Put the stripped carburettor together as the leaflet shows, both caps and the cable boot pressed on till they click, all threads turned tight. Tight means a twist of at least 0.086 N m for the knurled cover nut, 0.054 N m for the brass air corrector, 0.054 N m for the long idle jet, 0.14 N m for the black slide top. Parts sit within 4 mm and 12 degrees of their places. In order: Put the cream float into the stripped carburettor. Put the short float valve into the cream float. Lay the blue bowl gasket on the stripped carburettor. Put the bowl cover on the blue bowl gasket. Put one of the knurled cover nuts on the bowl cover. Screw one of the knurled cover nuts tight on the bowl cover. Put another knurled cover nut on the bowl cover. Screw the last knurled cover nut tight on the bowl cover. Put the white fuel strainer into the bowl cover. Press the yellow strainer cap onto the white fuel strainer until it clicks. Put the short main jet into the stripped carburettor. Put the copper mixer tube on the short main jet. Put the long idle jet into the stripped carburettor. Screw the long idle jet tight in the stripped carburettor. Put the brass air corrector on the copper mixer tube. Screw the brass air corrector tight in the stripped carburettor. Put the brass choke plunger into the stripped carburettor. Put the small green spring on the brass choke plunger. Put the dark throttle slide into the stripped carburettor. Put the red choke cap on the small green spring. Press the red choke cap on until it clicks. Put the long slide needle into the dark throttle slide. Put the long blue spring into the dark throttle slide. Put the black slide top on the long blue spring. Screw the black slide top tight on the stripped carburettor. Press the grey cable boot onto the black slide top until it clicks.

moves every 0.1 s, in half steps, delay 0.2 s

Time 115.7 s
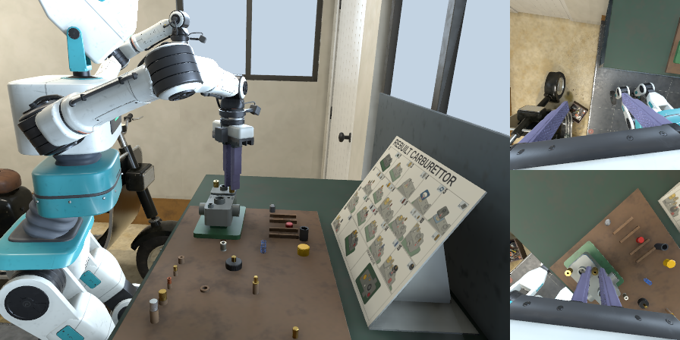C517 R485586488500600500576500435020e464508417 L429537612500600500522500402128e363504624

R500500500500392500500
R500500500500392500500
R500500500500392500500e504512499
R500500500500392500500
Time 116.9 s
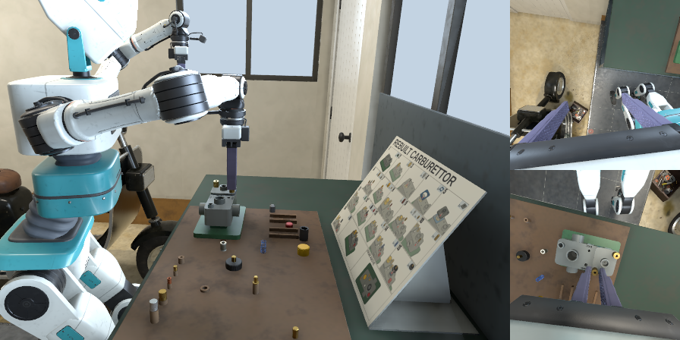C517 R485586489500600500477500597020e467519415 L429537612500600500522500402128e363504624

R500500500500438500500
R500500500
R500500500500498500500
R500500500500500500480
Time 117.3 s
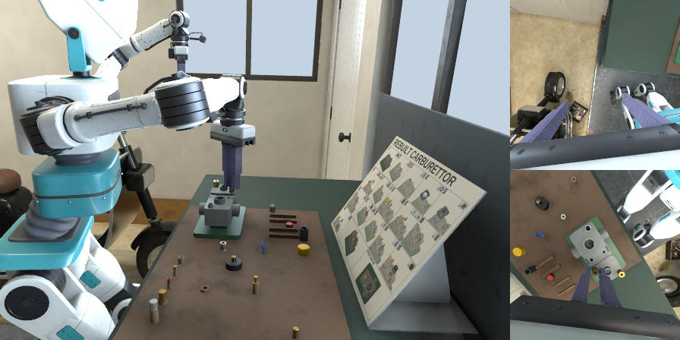C517 R485586489500600500427500568020e467520415 L429537612500600500522500402128e363504624

hold
hold
hold
hold
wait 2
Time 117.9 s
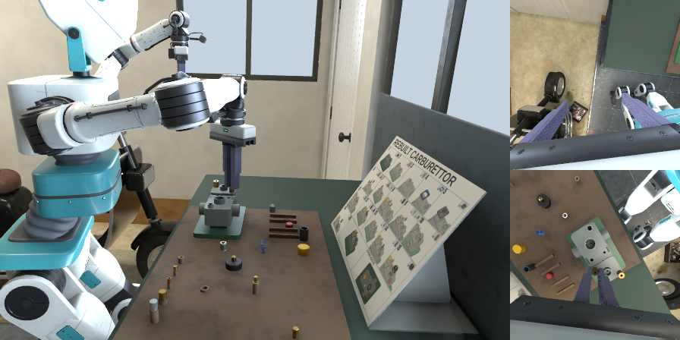C517 R485586489500600500427500568014e467520415 L429537612500600500522500402128e363504624

hold
R500500500500546500500
R500500500500592500500
R500500500500606500500e496484501
R500500500500608500500
R500500500500608500500
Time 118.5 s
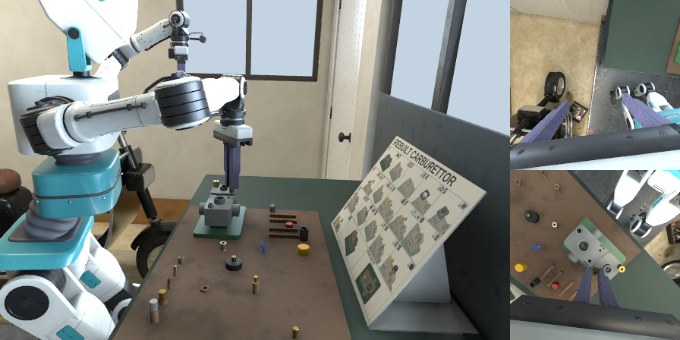C517 R485586489500600500464500593014e467519415 L429537612500600500522500402128e363504624

R500500500500608500500e497486503
R500500500500608500500
R500500500500608500500e494482502
R500500500501610502500
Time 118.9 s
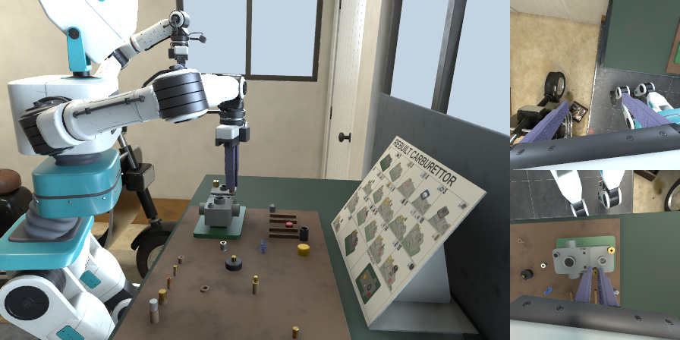C517 R485586489500600500545500589014e466516416 L429537612500600500522500402128e363504624

R500500500501610502500
R500500500500608500500
R500500500500608500500e493476505
R500500500500608500500
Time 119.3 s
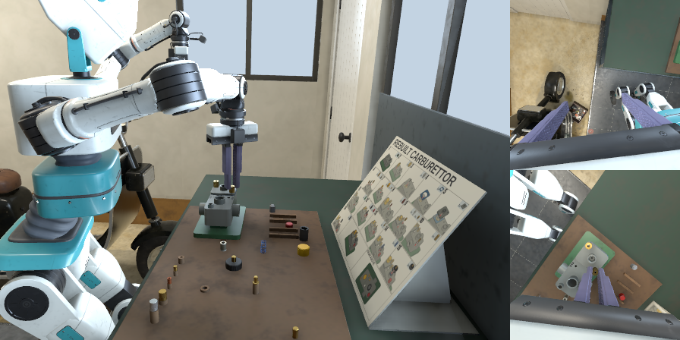C517 R485586489500600500597500526014e465513416 L429537612500600500522500402128e363504624

R500500500500608500500
R500500500500608500500
R500500500500608500500
R500500500500608500500e492478507
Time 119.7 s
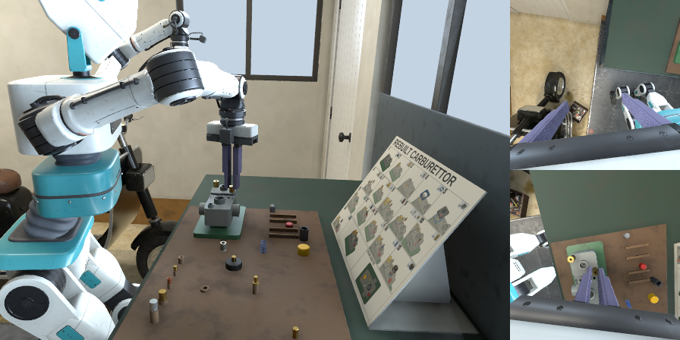C517 R485586489500600500584500446014e464508417 L429537612500600500522500402128e363504624

R500500500500608500500
R500500500500608500500
R500500500500608500500
R500500500500608500500e489474511
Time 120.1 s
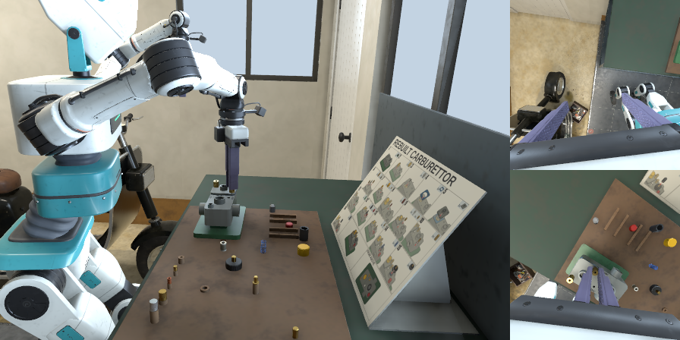C517 R485586489500600500516500401014e462504418 L429537612500600500522500402128e363504624

R500498500501608502500
R500498500500608500500
R500498500500608500500
R500498500500608500500e485470517
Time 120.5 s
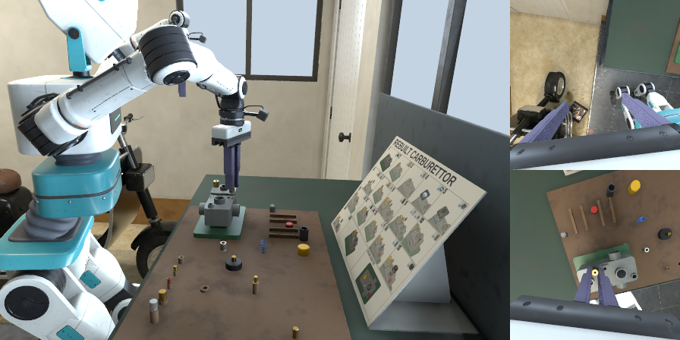C517 R485586489500600500438500422014e460499420 L429537612500600500522500402128e363504624

R500498500500600500510
R500498500500562500506
hold
R500500500498502501500
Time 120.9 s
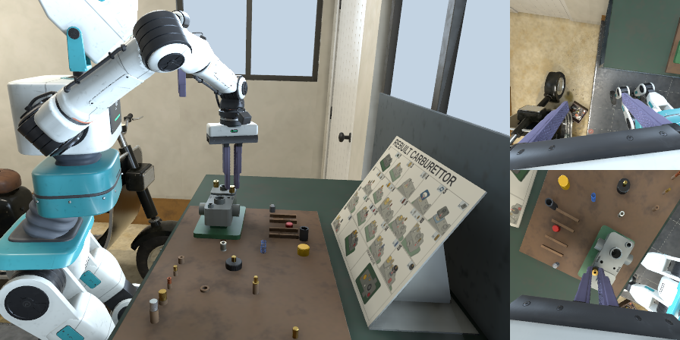C517 R485586489500600500401500486017e457493423 L429537612500600500522500402128e363504624

hold
hold
hold
hold
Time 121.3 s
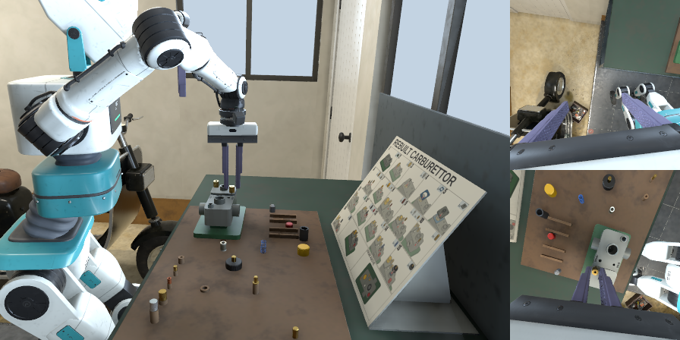C517 R485586489500600500401500490020e457493424 L429537612500600500522500402128e363504624

hold
R500500500500454500500
R500500500500408500500
R500500500500392500500
R500500500500392500500
R500502500500392500500
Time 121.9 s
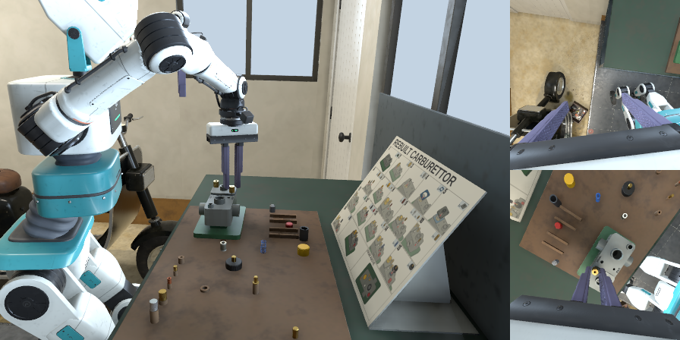C517 R485586489500600500415500447020e460498421 L429537612500600500522500402128e363504624

R500500500500392500500e508520488
R500500500500392500500
R499500498500392500500
R500500500500392500500
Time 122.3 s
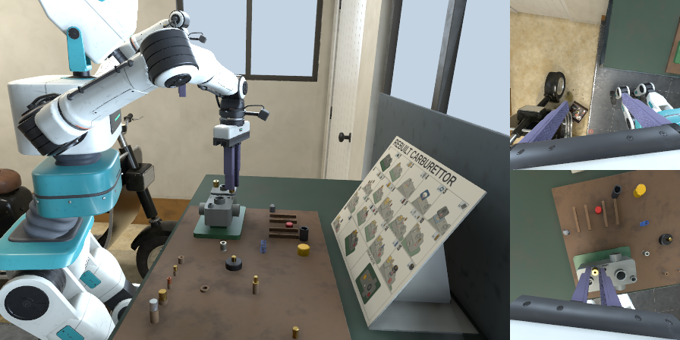C517 R485586489500600500483500402020e462503419 L429537612500600500522500402128e363504624

R500500500500392500500e506516493
R500500500500392500500
R500500500500392500500
R500502500500392500500
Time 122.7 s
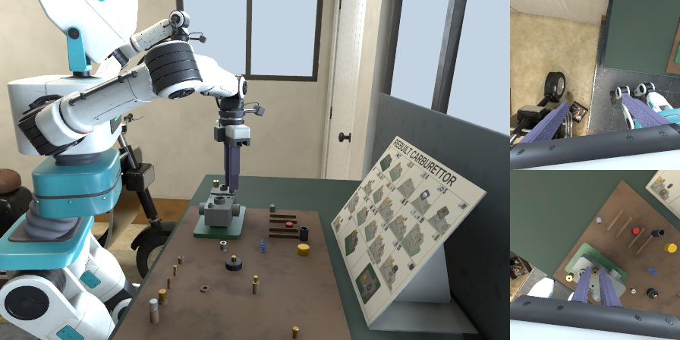C517 R485586489500600500561500421020e464507417 L429537612500600500522500402128e363504624

R500500500500392500500e505516496
R500500500500392500500
R500500500500392500500
R500500500500392500500e504514499
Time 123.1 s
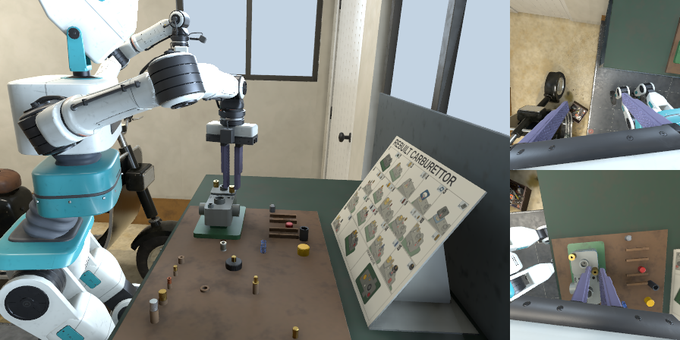C517 R485586489500600500600500493020e465512416 L429537612500600500522500402128e363504624

R500500500500392500500
R500500500500392500500
R500500500498392501500
R500500500498392501500e503506503
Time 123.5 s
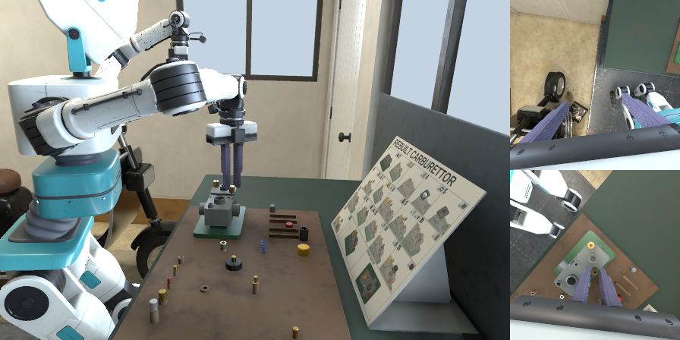C517 R485586489500600500572499569020e466516415 L429537612500600500522500402128e363504624

R501500502500392500500
R500500500500392500500
R499502498500392500500
R500500500500392500500
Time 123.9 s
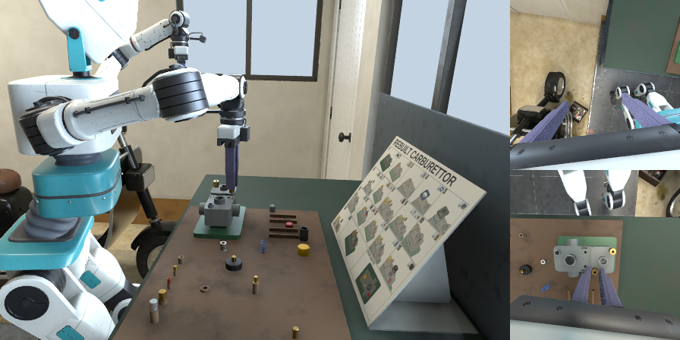C517 R485586489500600500497500600020e467518416 L429537612500600500522500402128e363504624

R500500500500400500500e502508499
R500500500500438500500
hold
hold
